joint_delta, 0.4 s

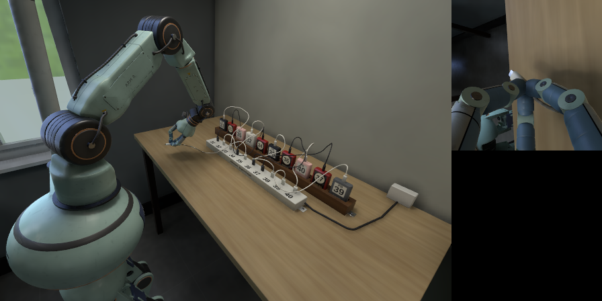R joints -20 42 102 42 60 31, 356 289 82, -46 47 -75, 56 -50 -66, 0, tips 0 -8 147, 5 2 147, -8 3 146. Torso joints 314. Base. Camera -3 -620 556, 53 70 -48, 81 -59 3

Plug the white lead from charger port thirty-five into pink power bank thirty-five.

R475389544392414523500t500506497i492496495m507497497 B500500500
